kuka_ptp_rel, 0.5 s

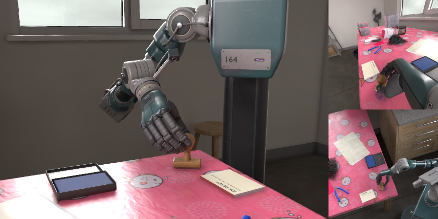R joints -3 43 -9 138 52 -60 49, 399 -64 62, -2 68 -74, 99 9 5, 28, tips 15 24 125, 21 69 126, 4 67 125, -12 64 122, -28 65 109. Torso joints 565. Camera 1147 152 289, -92 -33 -20, -34 94 0

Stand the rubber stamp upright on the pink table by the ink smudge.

PTP_REL {A1 1.95, A2 1.72, A3 1.57, A4 0.82, A5 3.48, A6 -1.61, A7 0.73}
GRIP(60.2)
SET_thumb({thumb_x -0.1, thumb_y -14.4, thumb_z 0.0})
SET_index({index_x 0.0, index_y 14.1, index_z 0.0})
SET_middle({middle_x 0.0, middle_y 15.9, middle_z 0.0})
SET_ring({ring_x 0.0, ring_y 19.8, ring_z 0.1})
SET_little({little_x -0.3, little_y 19.4, little_z 0.2})
